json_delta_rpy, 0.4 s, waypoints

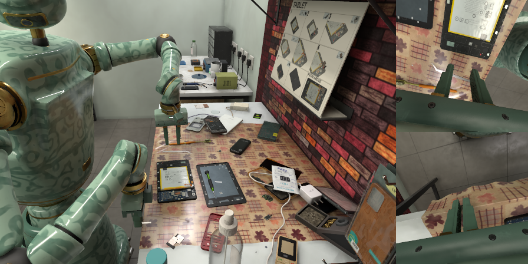R 382 -193 11, 0 -1 -100, -14 99 -1, 6. L 438 110 88, 1 0 -100, -98 -21 -1, 30. Base. Camera 561 -659 553, -3 87 -48, 100 5 1

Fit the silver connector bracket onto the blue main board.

{"right": {"position": {"x": -0.6, "y": 0.1, "z": 0.5}, "rotation": {"roll": 0.0, "pitch": -0.1, "yaw": 0.0}, "grip": 0.07}, "left": {"position": {"x": 0.1, "y": 0.2, "z": 0.0}}, "base": {"forward": -0.1, "left": -0.1, "turn_left": 0.0}}
